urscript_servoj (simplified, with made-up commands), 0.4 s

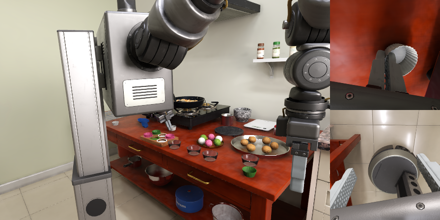R joints -18 117 -8 141 -53 -3 18, 281 -461 224, 1 1 -100, -82 -57 -1, 92. L joints 65 79 -109 104 -29 -22 21, 401 541 23, 34 4 -94, 93 12 34, 4. Torso joints 794. Base. Camera -104 -727 451, 34 91 -21, 93 -36 -4
right: servoj([-0.3090, 2.0414, -0.1356, 2.4641, -0.9207, -0.0555, 0.3134])
right: rq_move(41)
left: servoj([1.1354, 1.3860, -1.9085, 1.8224, -0.5007, -0.3889, 0.3708])
left: rq_move(246)
set_torso([0.794])
set_base([0.000, 0.000, 0.0000])

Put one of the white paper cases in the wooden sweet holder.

right: servoj([-0.3116, 2.0422, -0.1332, 2.4634, -0.9203, -0.0550, 0.3141])
left: servoj([1.2121, 1.4468, -1.8455, 1.9087, -0.6582, -0.3961, 0.4157])
left: rq_move(241)
set_base([0.000, 0.000, 0.0001])
